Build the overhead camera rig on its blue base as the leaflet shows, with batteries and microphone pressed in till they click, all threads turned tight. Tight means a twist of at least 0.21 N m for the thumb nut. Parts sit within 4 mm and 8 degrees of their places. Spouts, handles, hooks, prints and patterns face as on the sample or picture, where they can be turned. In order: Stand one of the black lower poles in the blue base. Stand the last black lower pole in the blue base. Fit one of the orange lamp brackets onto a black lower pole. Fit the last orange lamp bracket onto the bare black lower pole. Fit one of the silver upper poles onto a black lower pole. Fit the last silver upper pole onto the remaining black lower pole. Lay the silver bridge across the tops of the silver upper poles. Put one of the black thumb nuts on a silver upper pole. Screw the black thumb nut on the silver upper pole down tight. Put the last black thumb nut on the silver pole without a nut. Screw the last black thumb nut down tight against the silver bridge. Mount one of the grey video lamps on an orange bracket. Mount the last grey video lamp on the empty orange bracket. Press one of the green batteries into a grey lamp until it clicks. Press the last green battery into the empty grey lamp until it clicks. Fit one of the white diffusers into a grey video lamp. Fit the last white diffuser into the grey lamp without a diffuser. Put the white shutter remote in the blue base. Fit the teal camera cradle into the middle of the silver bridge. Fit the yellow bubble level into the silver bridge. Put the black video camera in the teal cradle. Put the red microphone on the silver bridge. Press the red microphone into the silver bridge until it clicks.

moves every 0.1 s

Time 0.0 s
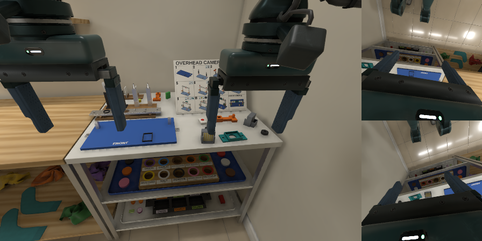C533 R526543303500600499400500497110e597501282 L459538300500600500400500497110e393497267 E498532

hold
R500498500 L500498500
R500493500e500493500 L500493500e500493500
R500487500e500486500 L500487500e500486500
R500482500e500481500 L500482500e500481500
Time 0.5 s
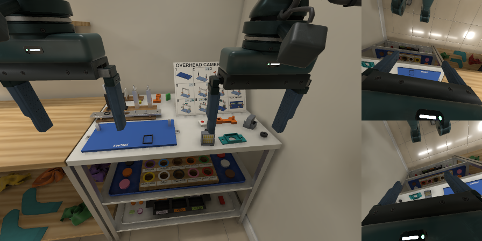C533 R526542303500600499400500497110e597502282 L459538300500600500400500497110e393498267 E498532

R500477500e499479500 L500477500e501479500
R500475500e499478500 L500475500e501478500
R500476500e499478500 L500476500e501479500
R500478500e500479500 L500478500e500480500
R500480500e500480500 L500480500e500480500
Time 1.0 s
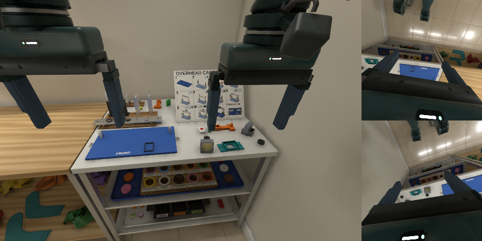C533 R526541303500600499400500497110e597501281 L460536300500600500400500497110e393497267 E498532

R500482500e500481500 L500482500e500480500
R500482500e500481500 L500482500e500481500
R500481500e500481500 L500481500e500481500
R500480500e500481500 L500480500e500481500
R500481500e500481500 L500481500e500481500
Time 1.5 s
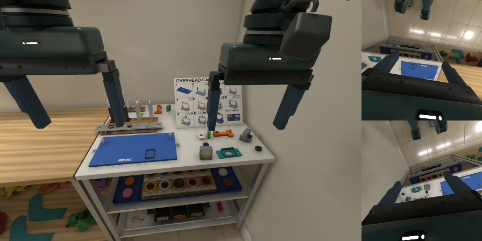C533 R526541303500600499400500497110e597500281 L460536300500600500400500497110e393496267 E498532

R500482500e500481500 L500482500e500481500
R500482500e500481500 L500482500e500481500
R500481500e500481500 L500481500e500481500
R500484500e501482501 L500484500e499482500
R500490500e502485501 L500490500e498485501
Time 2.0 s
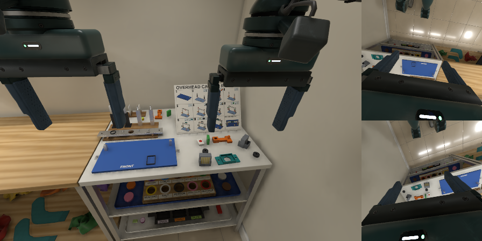C533 R526542303500600499400500497110e597501282 L460537300500600500400500497110e393497267 E498532

R500496500
hold
R500500500
L500498500
hold
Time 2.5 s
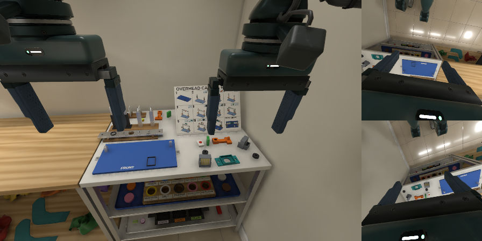C533 R526543303500600499400500497110e597501282 L459538300500600500400500497110e392497267 E498532

hold
B501502498
B503506494
B505510490
B507514487
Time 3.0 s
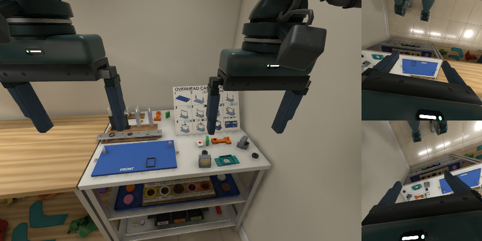C533 R526543303500600499400500497110e597501282 L459538300500600500400500497110e393497266 E498532

B509517484
B511521481
B513524477
B514527474
B516529472
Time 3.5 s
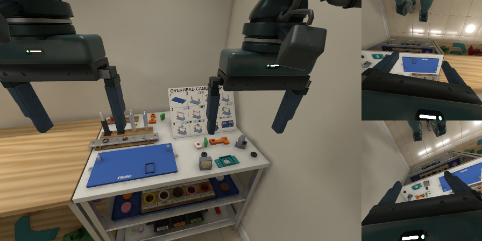C533 R526543303500600499400500497110e597501282 L459538300500600500400500497110e392497267 E498532

B517531470
B518533468
B519535466
B520536465
B520537464
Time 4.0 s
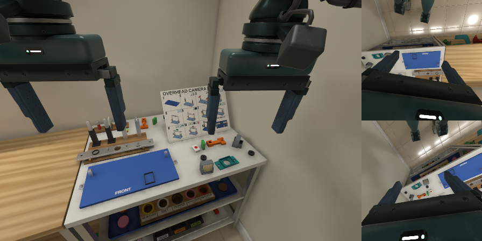C533 R526543303500600499400500497110e597501282 L459538300500600500400500497110e393497267 E498532

B520537464
B520537464
B520537465
B520536465
B519535466
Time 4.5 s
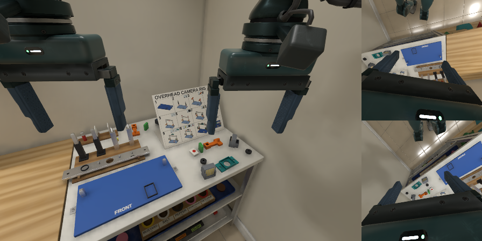C533 R526543303500600499400500497110e598501282 L460538300500600500400500497110e394497265 E498532

B518533468
B517531470
B516529472
B514527474
B513524477
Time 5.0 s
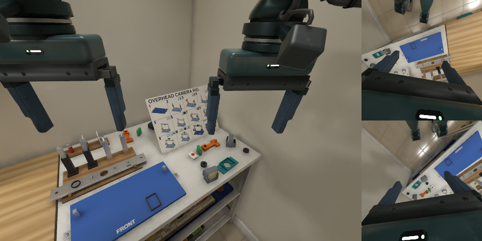C533 R526543303500600499400500497110e598501282 L460538300500600500400500497110e394497265 E498532

B511520480
B509517484
B507514487
B505510490
B503506494
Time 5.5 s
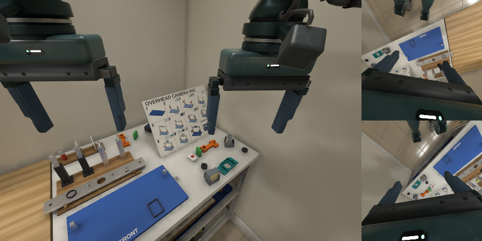C533 R526543303500600499400500497110e598501282 L460538300500600500400500497110e393497267 E498532

hold
hold
hold
E509505
E532519
